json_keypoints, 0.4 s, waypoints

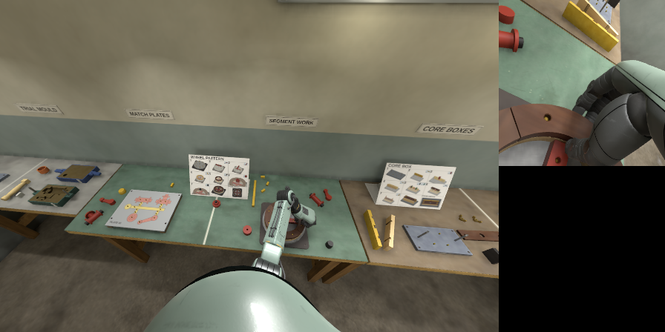R 500 -369 76, 2 -2 -100, -36 -93 1, 30, tips 19 32 149, 31 81 150, 8 81 149, -14 52 68. Base. Head -9 45. Camera 107 -10 956, 70 -11 -71, -15 -99 0
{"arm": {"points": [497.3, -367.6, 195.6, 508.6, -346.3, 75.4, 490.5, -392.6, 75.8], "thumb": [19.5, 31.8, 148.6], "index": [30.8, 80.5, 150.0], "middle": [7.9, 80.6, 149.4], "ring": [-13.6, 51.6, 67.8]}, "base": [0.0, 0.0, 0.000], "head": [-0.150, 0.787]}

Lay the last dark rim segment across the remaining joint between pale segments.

{"arm": {"points": [498.0, -368.1, 186.7, 506.2, -353.6, 66.6, 493.5, -386.1, 66.9], "thumb": [22.5, 63.6, 137.0], "index": [28.8, 63.6, 144.5], "middle": [7.4, 64.8, 143.6], "ring": [-13.6, 50.8, 68.3]}}
